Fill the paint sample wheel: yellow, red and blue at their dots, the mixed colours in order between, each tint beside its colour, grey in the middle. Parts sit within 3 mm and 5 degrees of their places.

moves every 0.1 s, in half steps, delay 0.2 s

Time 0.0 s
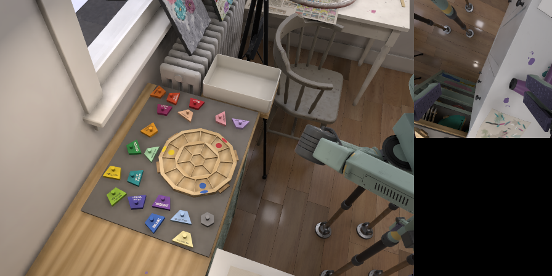C555 R631720316500600500503500400120e580691383

hold
B504499498
B513497494
B525495489
B537492484
B547490479
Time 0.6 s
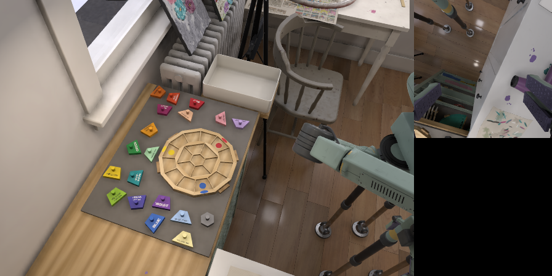C555 R627720317499600500501500400120e578691384

B554488476
B559487474
B563486472
B562486472
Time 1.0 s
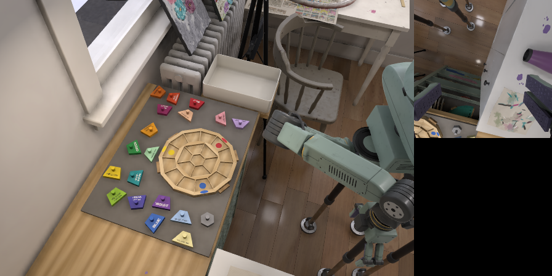C555 R602720327500600500495500400120e559691396

B558487473
B550489477
B542491481
B532493486
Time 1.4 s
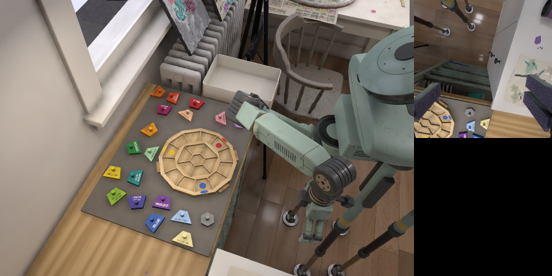C555 R570720342500600500487500401120e533691415

B520496491
B508498496
hold
hold
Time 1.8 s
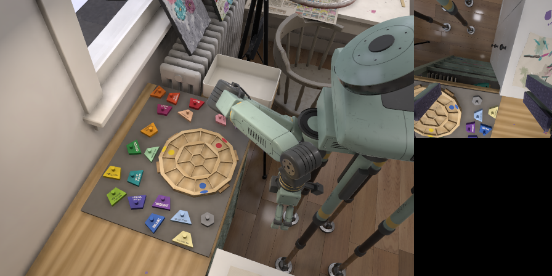C555 R555720350500600500483500401120e519691426

hold
hold
hold
hold
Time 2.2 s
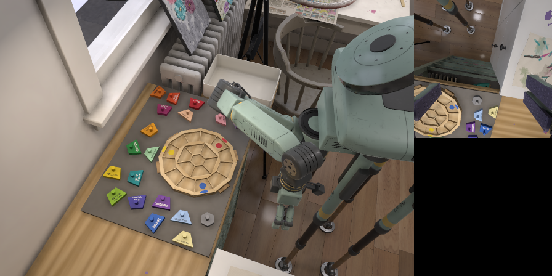C555 R556720350500600500483500401120e519691426

R485500505500502500460
R469500514499502502460
R445502526501504503460
R427502533501506503460
R406504542501506503460
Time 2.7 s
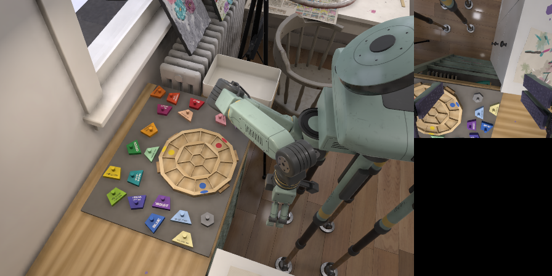C555 R550720353499600500481500402107e518693430

R394508549501506505460e504520568
R388512552503508506460e516508575
R389512551503510506460e517508566
R387516550501508505466e523500560
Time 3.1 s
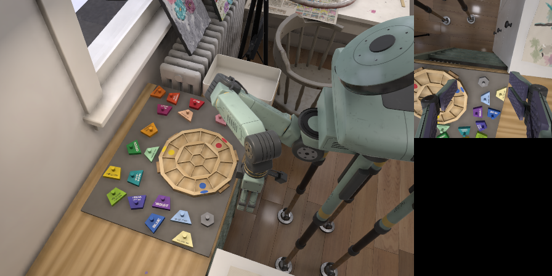C555 R531722362497600501477500403076e517698440

R386522551500508507500e520504553
R392524550502508508500e509516540
R390528549503508506500e516502535
R390532549501508505500e517498531
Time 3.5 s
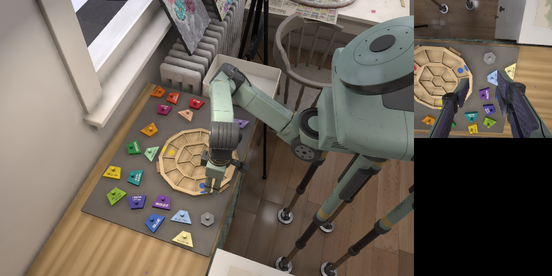C555 R507726373494600502471500404039e521700453

R392534550500508507500
R393538548502508508500
R391542547503508506500
R394544546503508506500
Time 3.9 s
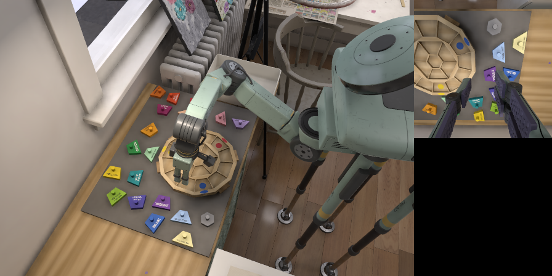C555 R483733385491599504465500406037e523702460

R394548546502508508500
R395552545502508508500
R397554544503508506500
R400558543503508506500
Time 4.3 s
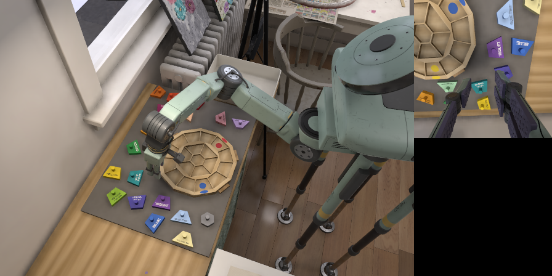C555 R457744397487599506458500409037e520710460

R400560543502508508500
R400564543502508508500
R404564541502508508500
R413560537503508506500
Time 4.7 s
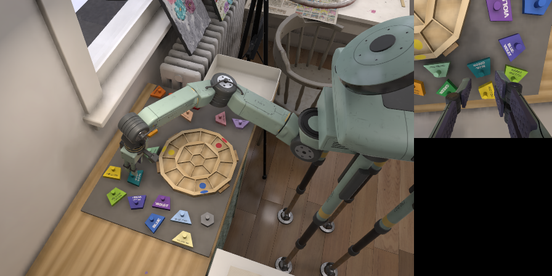C555 R439755406485598509453501412037e517714457

R422556533501506505500
R436546525501506505500
R449538519501504505500
R466524510501502505500
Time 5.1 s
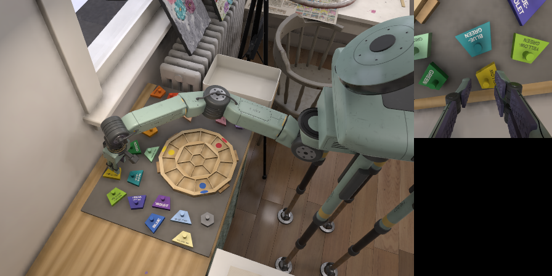C555 R420770415483598511448501415037e511723446

R478514506
hold
hold
R498500499
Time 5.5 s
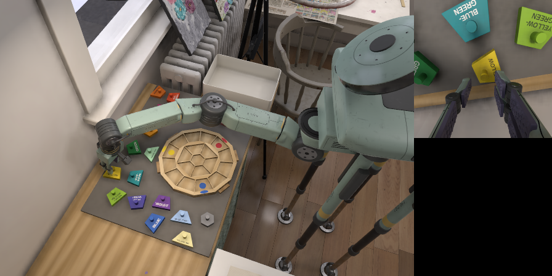C555 R415773417482598512447500415037e509725443

hold
R501504498500500500462
R500520496
R499534497502500501500
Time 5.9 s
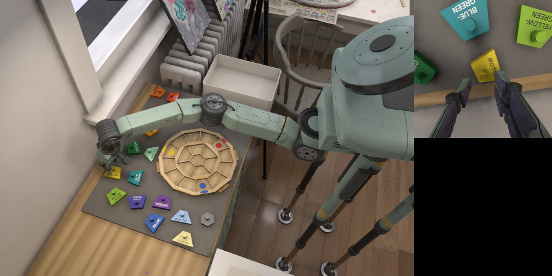C555 R415773417481598512447500415037e509725443

R499530497
R500512500
R500504500
R500502500
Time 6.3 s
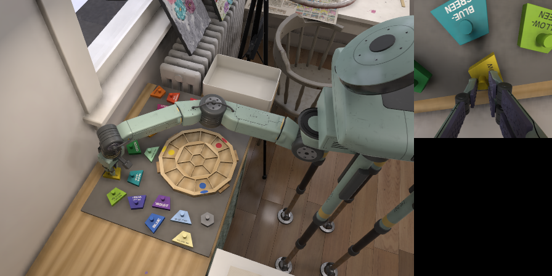C555 R415779416481597513447500415014e509727444

hold
R500500500
R500490500
R500474500500502500500
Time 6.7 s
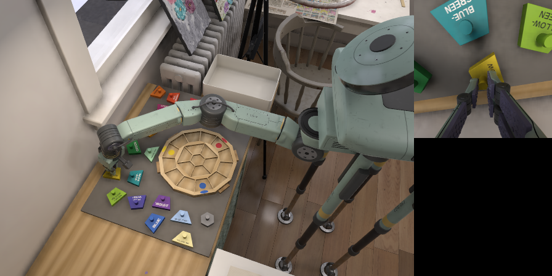C555 R415779416481597512447500415013e509727444

R508458502500508500500
R521448508500518500500
R545454517500540500500
R568466526498560499500
